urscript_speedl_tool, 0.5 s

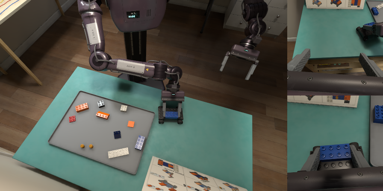R 142 756 339, -2 64 -77, -100 1 4, 63. L 434 607 487, -33 64 -69, -90 0 44, 110. Base. Camera 807, 0 86 51, 100 0 0

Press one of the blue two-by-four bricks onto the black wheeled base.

speedl(in_tool([0.016, -0.003, -0.008, 0.01, 0.02, 0.00]), a=5) # right
rq_move(135) # right
speedl(in_tool([0.000, -0.001, 0.001, 0.00, 0.00, 0.00]), a=5) # left
rq_move(0) # left
set_base([0.000, 0.000, 0.000])
